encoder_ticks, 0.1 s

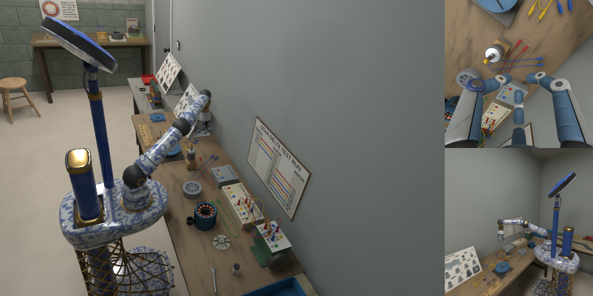R joints -24 60 51 38 -43 93 48, 542 389 268, 1 0 -100, 100 8 1, 30, tips 0 -23 146, 20 11 146, -20 11 147. Torso joints 585. Base. Camera -46 -1076 1302, 37 72 -59, 92 -38 11
1773,2731,2624,2479,1563,3109,2596,30,0,-23,146,20,11,146,-20,11,147,585,0,0,2048

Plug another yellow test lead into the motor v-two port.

1773,2730,2624,2480,1563,3109,2597,30,0,-23,146,20,11,147,-20,12,147,585,1,43,2048
